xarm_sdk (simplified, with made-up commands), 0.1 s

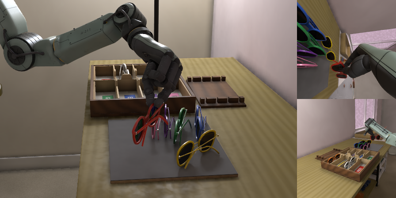R 580 -444 142, -33 -65 -68, 77 -61 20, 0, tips 19 49 148, 22 66 150, 8 52 79, -14 49 71. Base. Camera 426 -1301 467, 15 93 -35, 99 -16 0
arm.set_servo_cartesian([579.6, -443.7, 142.4, 163.8, 44.5, 40.3])
arm.set_gripper_position(0)
arm.move_thumb(19.5, 48.7, 148.0)
arm.move_index(22.0, 65.6, 150.0)
arm.move_middle(8.4, 51.9, 79.1)
arm.move_ring(-13.5, 49.5, 70.8)
base.move(0.0, 0.0, 0.0)

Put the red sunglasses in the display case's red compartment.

arm.set_servo_cartesian([579.8, -443.7, 142.3, 163.8, 44.7, 40.2])
arm.set_gripper_position(4)
arm.move_thumb(20.4, 55.7, 146.0)
arm.move_index(23.0, 55.9, 146.4)
arm.move_middle(8.4, 52.9, 76.1)
arm.move_ring(-13.5, 50.5, 67.8)
